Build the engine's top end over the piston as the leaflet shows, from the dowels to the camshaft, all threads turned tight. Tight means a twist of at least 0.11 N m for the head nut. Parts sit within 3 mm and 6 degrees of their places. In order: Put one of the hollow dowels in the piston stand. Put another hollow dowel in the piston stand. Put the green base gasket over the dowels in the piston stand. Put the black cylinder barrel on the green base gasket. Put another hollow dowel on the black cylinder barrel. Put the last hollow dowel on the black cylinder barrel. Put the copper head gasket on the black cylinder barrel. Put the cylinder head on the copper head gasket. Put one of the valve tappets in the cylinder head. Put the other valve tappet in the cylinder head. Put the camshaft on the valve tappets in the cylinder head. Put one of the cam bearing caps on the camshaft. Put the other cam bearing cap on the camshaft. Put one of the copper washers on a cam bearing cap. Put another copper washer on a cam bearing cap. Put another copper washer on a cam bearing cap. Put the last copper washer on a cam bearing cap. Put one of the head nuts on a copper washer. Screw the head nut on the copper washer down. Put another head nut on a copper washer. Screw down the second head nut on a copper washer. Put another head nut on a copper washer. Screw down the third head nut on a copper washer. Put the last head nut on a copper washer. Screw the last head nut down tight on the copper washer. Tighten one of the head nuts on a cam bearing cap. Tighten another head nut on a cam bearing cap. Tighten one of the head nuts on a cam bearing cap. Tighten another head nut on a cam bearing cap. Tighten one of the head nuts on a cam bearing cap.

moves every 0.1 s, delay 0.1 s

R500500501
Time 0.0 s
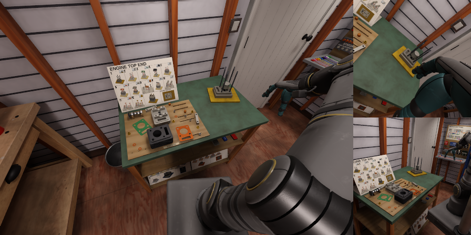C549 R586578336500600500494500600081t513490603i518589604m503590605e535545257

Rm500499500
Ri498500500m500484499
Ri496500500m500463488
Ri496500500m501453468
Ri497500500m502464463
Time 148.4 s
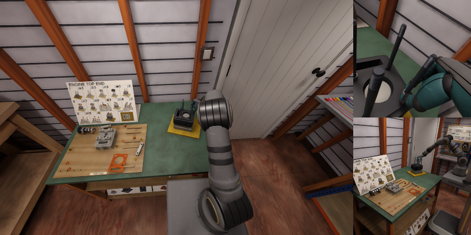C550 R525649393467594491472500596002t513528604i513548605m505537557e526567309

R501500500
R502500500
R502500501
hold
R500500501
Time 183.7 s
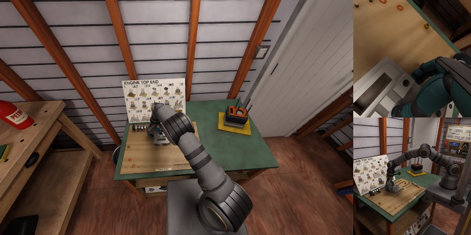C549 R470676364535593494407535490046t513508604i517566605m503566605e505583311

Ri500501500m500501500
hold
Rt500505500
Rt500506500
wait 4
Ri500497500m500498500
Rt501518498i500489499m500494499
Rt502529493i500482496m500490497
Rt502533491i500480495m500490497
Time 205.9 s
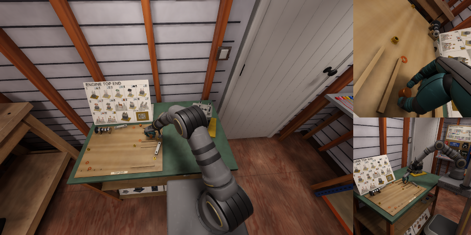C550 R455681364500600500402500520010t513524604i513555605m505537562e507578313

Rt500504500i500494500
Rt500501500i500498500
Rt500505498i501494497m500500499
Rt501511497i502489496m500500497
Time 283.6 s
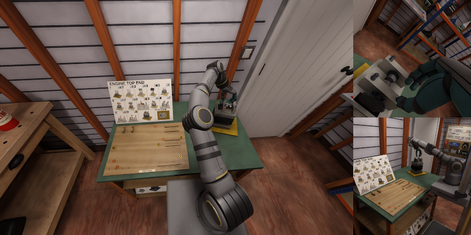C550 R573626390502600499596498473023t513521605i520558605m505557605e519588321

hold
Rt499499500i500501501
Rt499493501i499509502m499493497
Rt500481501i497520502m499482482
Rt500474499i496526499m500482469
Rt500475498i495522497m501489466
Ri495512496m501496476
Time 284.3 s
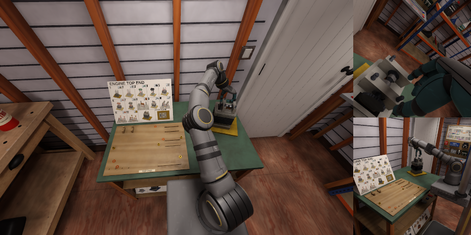C550 R573626390502600499596498473041t513505606i517577607m504540587e518588321

Ri497505498m500499489
Rm500499495
Rm500500498
R495499500500497500500t500506501i500494500
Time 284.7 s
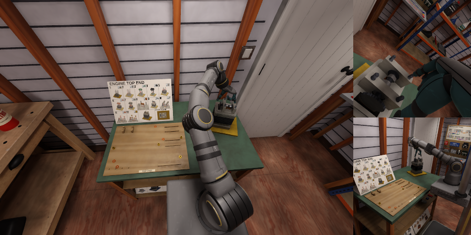C550 R573626390502600499596498473059t512490603i513587604m505537564e518588321

R486497499500493500500t501510499i500488495
R471496499500487500500t500513494i500488493
R458498498500481500500t500513487i500489487
R446506498500476500500t500510488i500490491e458489470
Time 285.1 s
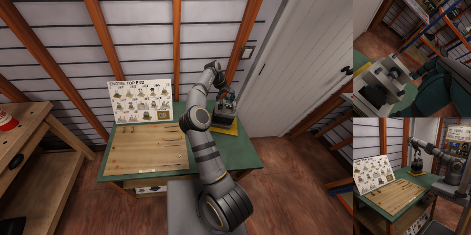C550 R569625389501600499598498480043t513500603i513575601m505537562e514586319

R439519498500472500500t501511492i501490494
R435529498500470500500t501510497i501491498
R434535498500470501500t500504499i500498499
R434536497500470501500t500508498i501494498m500500498
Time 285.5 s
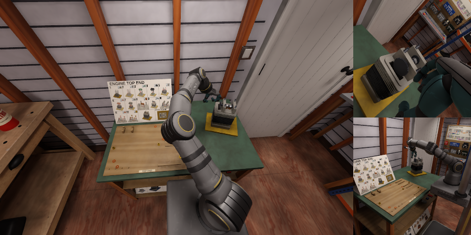C550 R548630389502600500599498512023t514514591i514563591m505537562e500582308

R434536498500470501500t500502500i500498500m500499500
R434536498500470500500m500500501
R434536498499470500500t500500501m500500501
R434536497499470500500t500504498i501493498m500500499
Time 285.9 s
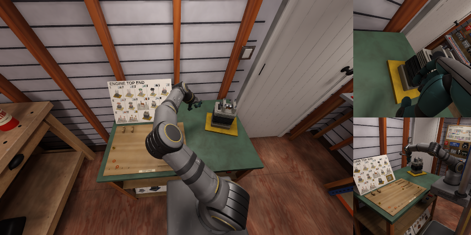C550 R525643389501600501588499547017t514518590i514560591m505536562e491582297

R434535498500470501500t500501500i500500501m500500499e487507485
R434535498500470501500i500501501m500501500
R434535498500470501500m500500501
R434535498500470501500
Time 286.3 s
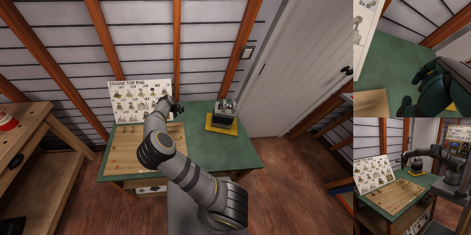C550 R501656388501600500566499575015t514520590i514558592m505537562e486584292

R435535498500470501500
R440533498500473501500
R448528499500476501500
R462524499499482501500
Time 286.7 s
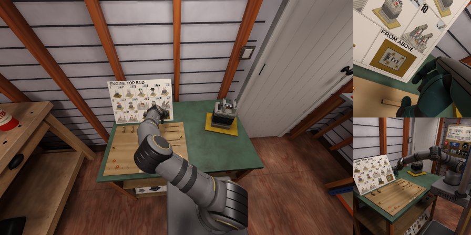C550 R478668387501600500535499594016t514519591i514559592m505536563e484588291

R479521500499489501500
R492517500
hold
hold
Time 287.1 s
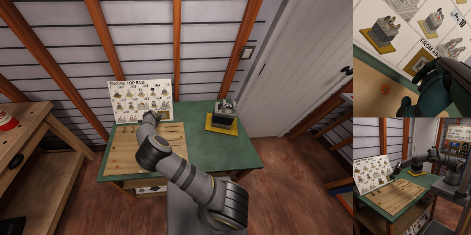C550 R468676387501600500519500598016t514519591i514559592m505536563e483592294

R501500500
hold
hold
R496505501
R492511502
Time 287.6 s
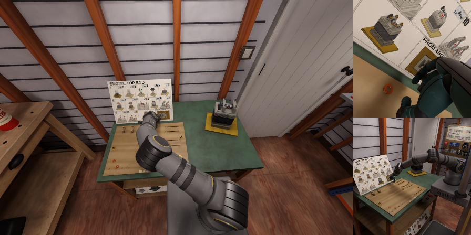C550 R468677387500600500519500598016t514519591i514559592m505536563e483592294

R488516503
R488517503
R491516502
R496514501
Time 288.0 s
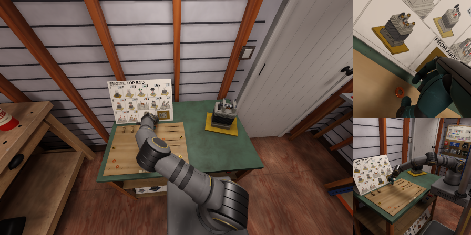C550 R464683388500600499519500598016t514519591i514559592m505536563e482598295

R500511500
R501508500
hold
hold
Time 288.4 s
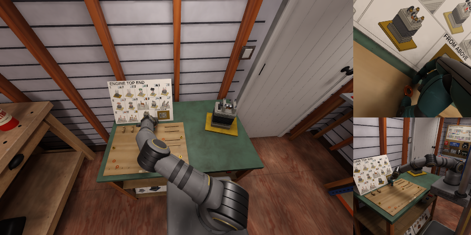C550 R463687388500600500519500598016t514519591i514559592m505536563e482601296

hold
hold
R501501500
Rt501505500i500495500
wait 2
Ri500495501
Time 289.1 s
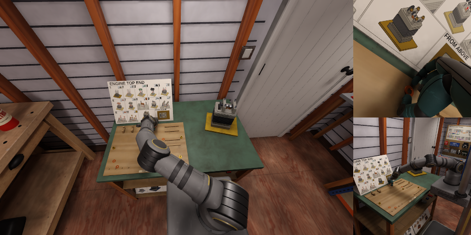C550 R463687388500600500519500598010t514523591i514555591m505536563e482602296

Rt500502500
Ri500495501
Rt500503500i501495500
Rt500503500i501495500
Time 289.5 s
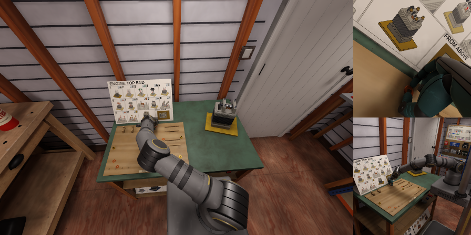C550 R463687388500600500519500598006t515525591i515551592m505536563e482602296

R500502500500500500500t500500499i500498499
R500502500t500502498i500496498m500500498
Rt500503498m500500497
Rt501504498i501496498
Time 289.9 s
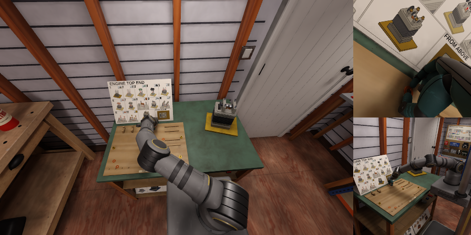C550 R463687388500600500519500598006t514525591i515550592m505536562e482602296

Rm500500497
R501501500
hold
Rt499504499m500500497
R501498500
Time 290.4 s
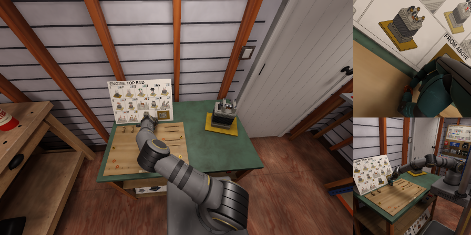C550 R463687388500600500519500598006t515525590i515550592m505536558e482602296

R501495500
R501491500m500501498
R501488500
R503486500
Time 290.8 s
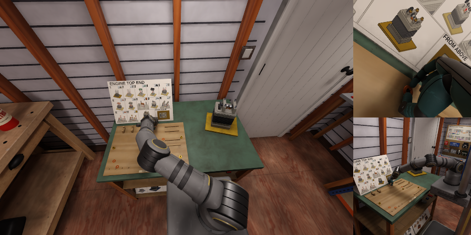C550 R463686388500600500519500598006t514525591i515550592m505537555e482601296

R508483501
R519479502500501500500
R534475504500503500500
R549472505500504500500
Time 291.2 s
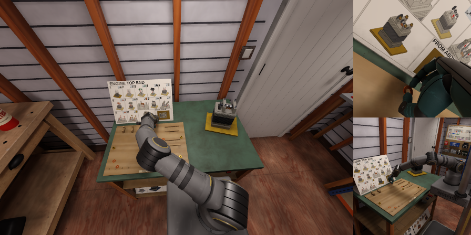C550 R465680388500600500519500598006t514525591i515550592m505537554e483596295

R561470506500504500500
R567468506500504500500
R569466506500505500500
R570466506500505500500
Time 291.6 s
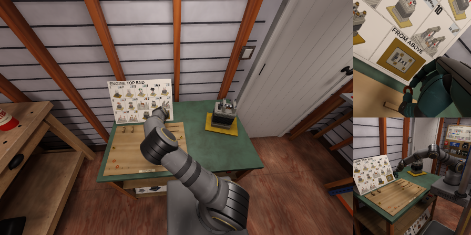C550 R484670390500600500524500597006t514525591i515550592m505537554e489583296

R570466506500505500500
R570466506499505500500
R569466507499505500500
R570466507500505499500
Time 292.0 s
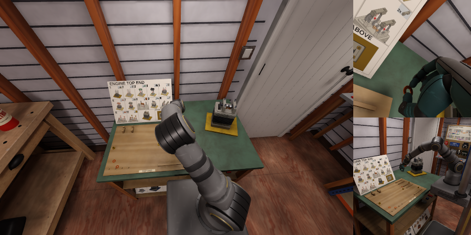C550 R508658392500600500529500596006t514525591i515550592m505537554e501571298

R570466507500505499500
R570466506500505500500
R569465507500505500500
R569465507500505500500
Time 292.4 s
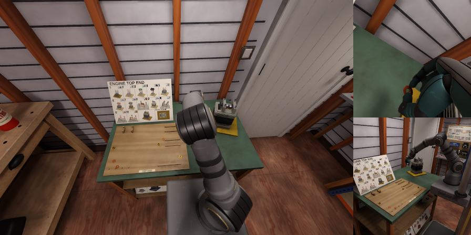C550 R532646394500600500535500594006t514525591i515550592m505537554e514563300

R569466507500505500500t501504498
R570467506500505500500
R570469506500505500500e527501509
R570474506500505500500e526505513
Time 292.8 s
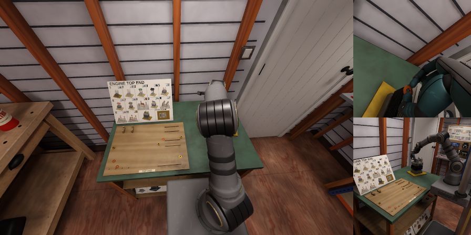C550 R556634396500600500541500591006t515525591i515550592m505537554e526560301

R570483507500505500500
R565491507500505500500
R557497505500504499500
R541503504
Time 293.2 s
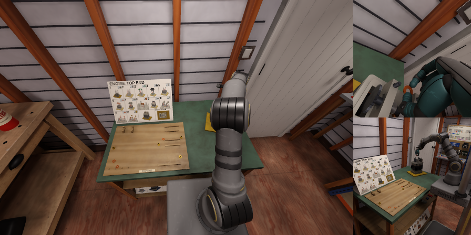C550 R581627398499600500546500589006t515525591i515550592m505537554e536563306

R524509502
R510511501501501500500
R503508500
hold
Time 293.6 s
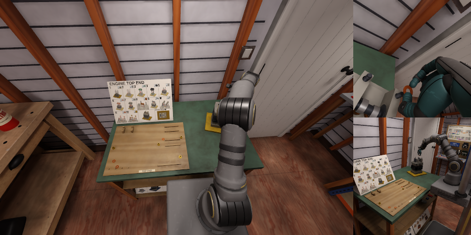C550 R591629399500600500548500588006t515525591i515550592m505537554e541566310

hold
hold
R498501501496500493500
R496502502492500487500
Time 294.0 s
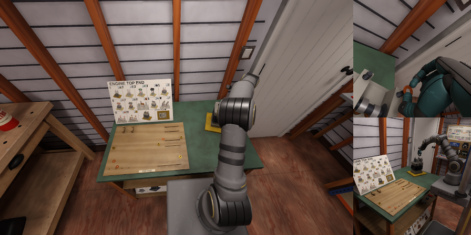C550 R592630399500600500548500588006t515525591i515550592m505537554e541566310

R495504503489500481500
R495504503489500481500
R497504501492500486500
R499502501
